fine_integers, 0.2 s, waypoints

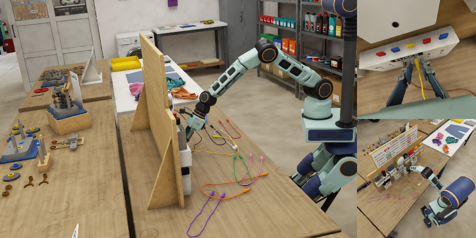R 706 225 71, 53 23 -82, 39 -92 0, 28. Base. Camera 286 1905 855, 22 -91 -34, -97 -20 -10
70563,22539,7130,-28263,-5741,-8953,2782,0,0,0

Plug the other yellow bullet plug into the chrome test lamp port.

70505,22450,7071,-28266,-5748,-8936,2954,8,0,-1
